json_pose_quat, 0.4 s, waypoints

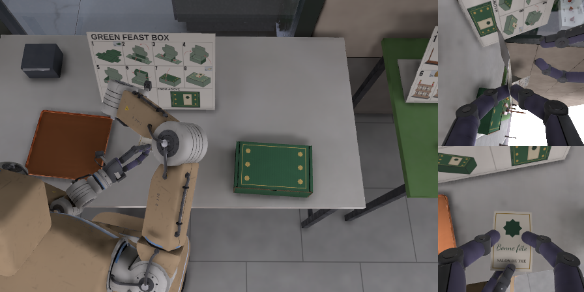R 457 -118 216, 17 -1 -98, -1 -100 1, 27, tips 0 -22 146, 0 21 147. L 381 -115 169, 80 -59 -14, 17 -1 98, 0, tips 0 6 146, 0 -7 147. Base. Camera 40 -418 1297, 33 7 -94, 22 -98 1
{"right": {"position": [0.457, -0.118, 0.216], "rotation": [0.004, 0.996, -0.005, 0.087], "gripper": 0.027, "thumb": [0.000, -0.022, 0.146], "index": [0.000, 0.021, 0.147]}, "left": {"position": [0.381, -0.115, 0.169], "rotation": [0.597, 0.658, 0.374, 0.267], "gripper": 0.000, "thumb": [0.000, 0.006, 0.146], "index": [0.000, -0.007, 0.147]}, "base": [0.000, 0.000, 0.000]}

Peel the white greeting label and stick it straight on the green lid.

{"right": {"position": [0.457, -0.119, 0.216], "rotation": [0.003, 0.996, -0.006, 0.087], "index": [0.000, 0.022, 0.147]}, "left": {"position": [0.382, -0.116, 0.169], "rotation": [0.596, 0.658, 0.374, 0.268], "thumb": [0.000, -0.003, 0.142], "index": [0.000, 0.006, 0.140]}, "base": [-0.010, -0.064, 0.022]}
